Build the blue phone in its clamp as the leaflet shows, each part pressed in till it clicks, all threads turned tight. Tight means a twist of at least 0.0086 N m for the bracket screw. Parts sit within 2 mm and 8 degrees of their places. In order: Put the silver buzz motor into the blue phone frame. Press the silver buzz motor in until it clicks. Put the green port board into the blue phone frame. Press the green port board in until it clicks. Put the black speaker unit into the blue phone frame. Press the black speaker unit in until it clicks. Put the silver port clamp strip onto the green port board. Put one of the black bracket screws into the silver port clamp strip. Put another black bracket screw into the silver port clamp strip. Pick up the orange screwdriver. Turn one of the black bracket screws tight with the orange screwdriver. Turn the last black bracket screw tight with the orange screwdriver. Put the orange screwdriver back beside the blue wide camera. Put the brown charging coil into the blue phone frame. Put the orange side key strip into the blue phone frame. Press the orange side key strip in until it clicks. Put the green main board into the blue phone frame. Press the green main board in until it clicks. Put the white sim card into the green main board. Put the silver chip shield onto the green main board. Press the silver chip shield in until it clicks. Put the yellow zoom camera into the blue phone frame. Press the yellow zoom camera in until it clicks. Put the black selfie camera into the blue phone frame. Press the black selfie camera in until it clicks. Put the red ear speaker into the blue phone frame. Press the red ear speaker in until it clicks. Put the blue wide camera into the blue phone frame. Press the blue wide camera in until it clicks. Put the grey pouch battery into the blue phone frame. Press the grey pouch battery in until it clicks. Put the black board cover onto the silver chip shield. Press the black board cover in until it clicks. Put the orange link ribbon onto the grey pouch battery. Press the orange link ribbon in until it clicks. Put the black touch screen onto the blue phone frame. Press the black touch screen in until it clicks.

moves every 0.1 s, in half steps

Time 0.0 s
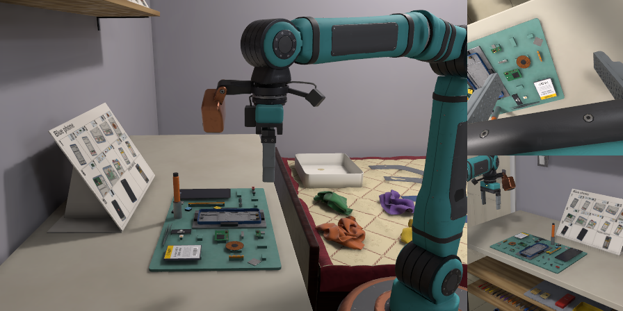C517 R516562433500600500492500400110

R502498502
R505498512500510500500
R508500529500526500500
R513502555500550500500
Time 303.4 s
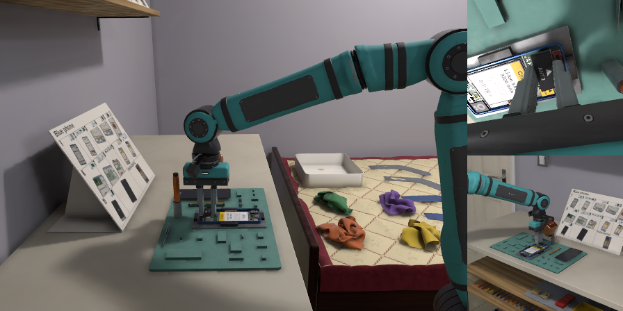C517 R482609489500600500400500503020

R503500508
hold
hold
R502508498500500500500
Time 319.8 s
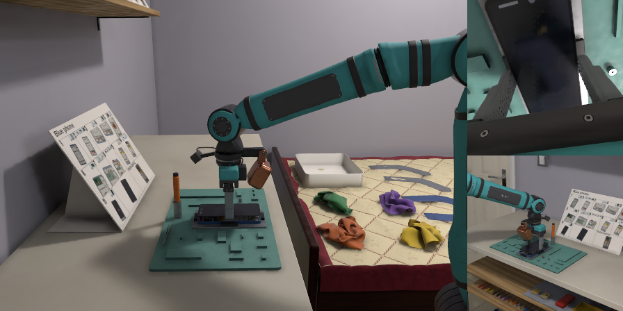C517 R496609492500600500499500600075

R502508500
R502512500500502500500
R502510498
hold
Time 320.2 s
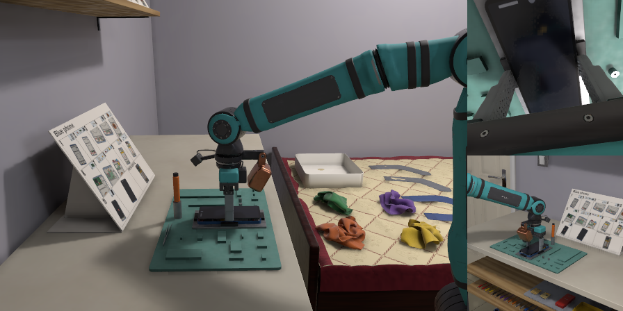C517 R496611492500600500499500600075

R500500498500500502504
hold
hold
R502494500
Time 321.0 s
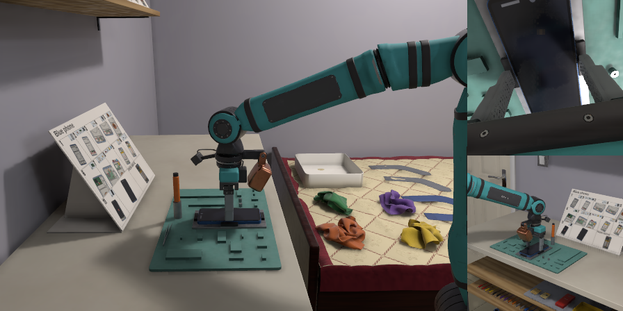C517 R496611492500600499499501600079

R502498498
R502498498500500500461
hold
hold
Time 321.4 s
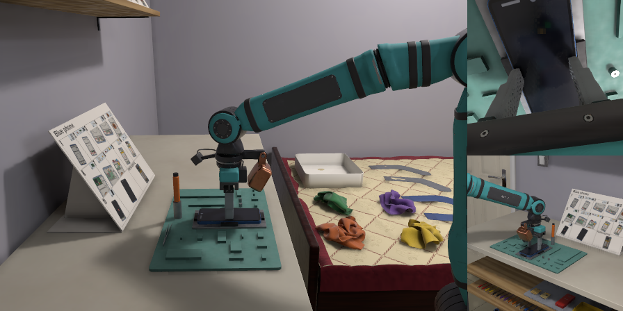C517 R496611492500600499499501600045

hold
R502502500
R502506500
R500512500
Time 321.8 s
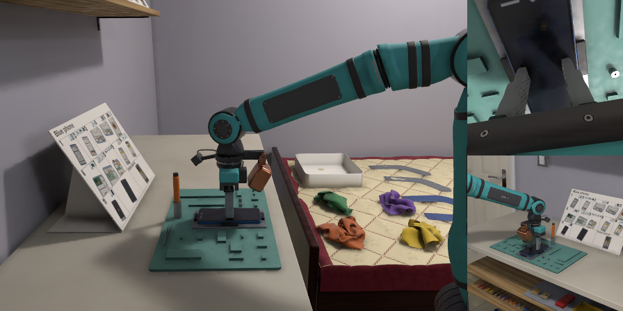C517 R496611492500600499499501600040

R500514498
R500516498
R500522498
R500524498
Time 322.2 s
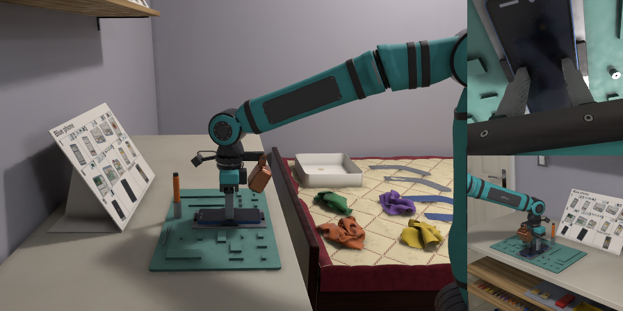C517 R496612492500600500499500600040

R500524498
R500524498500500500500
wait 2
R500508498
R500494498
R500486498
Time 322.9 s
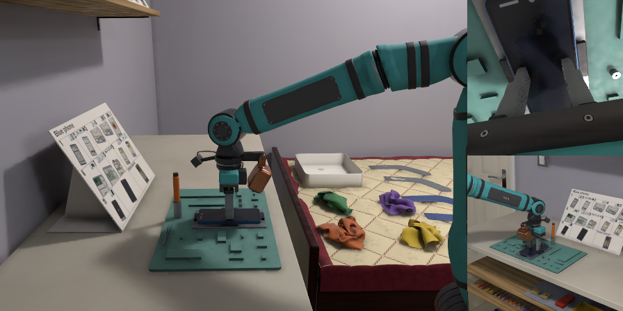C517 R496612492500600500499500600040

R502476498
R514462500
R524446500500500500540
R538422500500500500540
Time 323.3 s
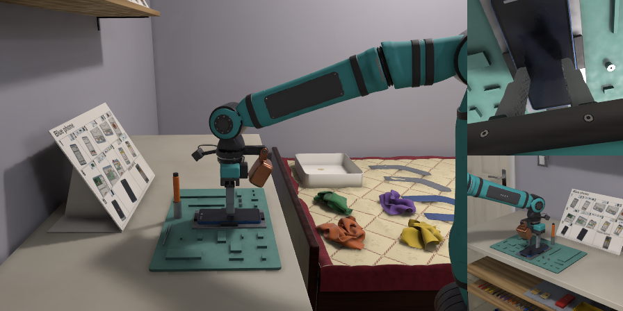C517 R498607492500600500499500600046

R548404498500500500540
R548404498500500500523
R538424498
R522456500
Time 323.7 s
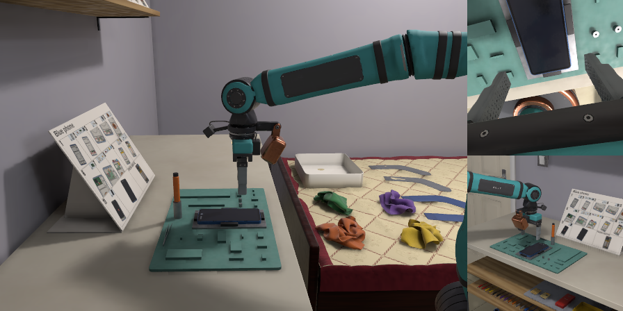C517 R504592492499600500499500600090

R510480500
hold
hold
hold
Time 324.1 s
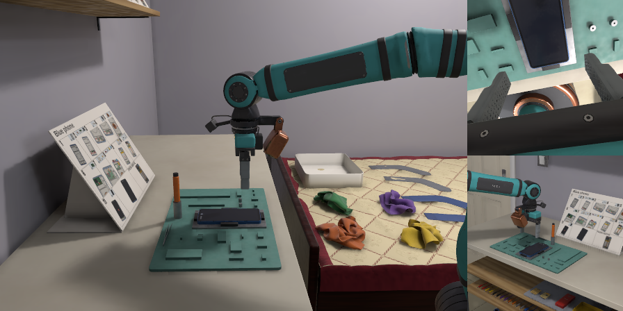C517 R506589492500600500499500600090

hold
hold
hold
hold
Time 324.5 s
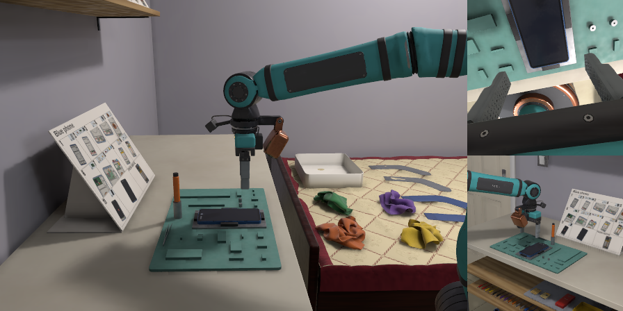C517 R506589492500600500499500600090

hold
hold
hold
hold
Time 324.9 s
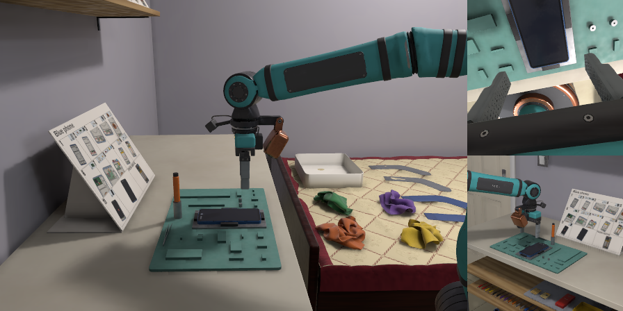C517 R506589492500600500499500600090

done
